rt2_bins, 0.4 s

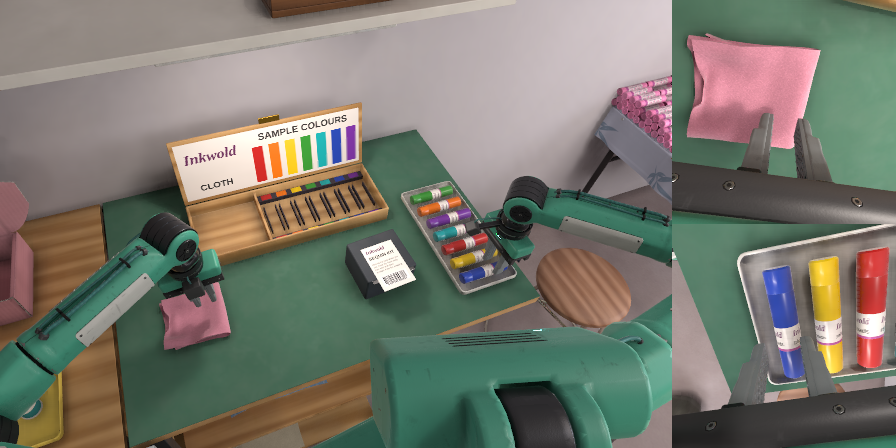R 394 -451 56, -2 0 -100, 100 -9 -1, 30. L 567 158 73, -1 -10 -100, -10 -99 10, 20. Camera 42 160 913, 54 -31 -78, -44 -90 4

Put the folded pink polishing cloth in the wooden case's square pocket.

0 128 128 128 128 128 128 185 127 118 129 142 125 128 208
